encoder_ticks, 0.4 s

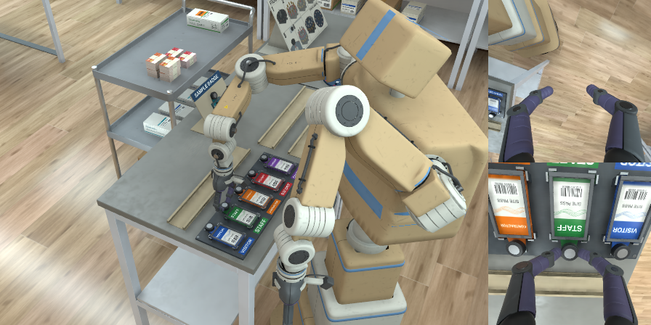R joints 81 17 -108 77 -68 -4 96, 415 -189 42, 0 0 -100, 59 81 0, 24, tips 0 -21 145, 0 20 146. L joints 139 -17 146 126 36 19 73, 324 333 226, 0 0 -100, 22 98 0, 53, tips 0 35 146, 0 -35 147. Torso joints 623. Base. Camera 493 925 1204, -9 -74 -66, -99 13 0
2975,2241,821,2919,1273,2008,3144,24,0,-21,145,0,20,146,3624,1852,3709,3482,2458,2260,2878,53,0,35,146,0,-35,147,623,0,0,2048

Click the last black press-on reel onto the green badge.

2975,2245,821,2921,1274,2007,3142,10,0,-11,142,0,7,141,3624,1852,3709,3482,2458,2260,2878,53,0,35,146,0,-35,147,623,0,0,2048
